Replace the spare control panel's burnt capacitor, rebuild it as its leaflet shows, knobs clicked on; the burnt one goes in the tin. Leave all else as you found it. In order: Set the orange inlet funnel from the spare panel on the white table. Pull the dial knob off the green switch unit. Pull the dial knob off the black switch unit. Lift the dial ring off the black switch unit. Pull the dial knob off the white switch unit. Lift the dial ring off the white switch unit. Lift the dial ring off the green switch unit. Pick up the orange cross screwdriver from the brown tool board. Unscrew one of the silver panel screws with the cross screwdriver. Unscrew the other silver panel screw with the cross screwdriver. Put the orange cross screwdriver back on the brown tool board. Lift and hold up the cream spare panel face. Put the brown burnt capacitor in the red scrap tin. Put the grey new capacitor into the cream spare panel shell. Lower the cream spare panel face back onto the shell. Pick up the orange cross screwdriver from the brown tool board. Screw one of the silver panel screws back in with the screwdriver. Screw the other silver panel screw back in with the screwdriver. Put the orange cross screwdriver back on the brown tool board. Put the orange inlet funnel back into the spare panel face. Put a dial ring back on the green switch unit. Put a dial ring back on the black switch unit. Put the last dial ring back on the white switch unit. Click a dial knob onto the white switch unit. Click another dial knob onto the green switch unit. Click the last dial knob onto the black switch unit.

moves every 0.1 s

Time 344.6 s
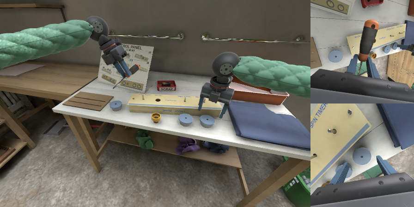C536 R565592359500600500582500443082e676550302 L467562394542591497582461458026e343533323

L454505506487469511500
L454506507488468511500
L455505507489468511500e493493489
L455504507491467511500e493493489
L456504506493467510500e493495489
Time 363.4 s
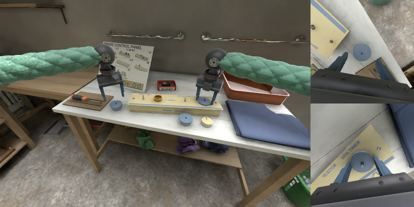C536 R568595386500600500582500443066e669551312 L449591390500600500410500457082e341541323

R500499499500500500516
hold
hold
hold
R500490498
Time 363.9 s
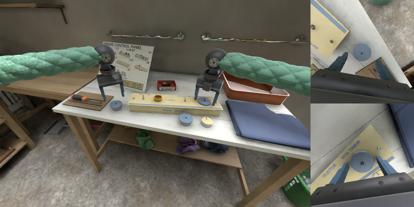C536 R568595386500600500582500443082e669551312 L449591390500600500410500457082e341540323

R499476498
R490471491
R476476478
R464486468e486492515
R459494464e486494516
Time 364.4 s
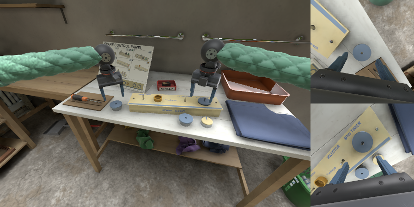C536 R557584377501600501582500443082e666546315 L449591390500600500410500457082e341540323

R459499463e482498519
R459503462e481500520
R467509469
R481518482
R492518492
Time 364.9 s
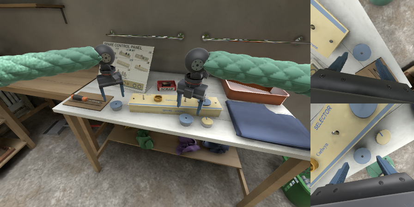C536 R540590362501600500582499443082e659546323 L449592390501600500410500457082e342541323

R499509497
hold
hold
hold
R500513499500501500500 L501512499
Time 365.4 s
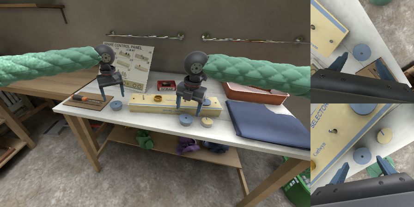C536 R540592362500600500582500443082e659548323 L449592390501600500410501457082e341541323

R500526499 L501525499
R501527499 L501527500
R501518499500500501500 L501518500
R501509498 L501508499
L500501498
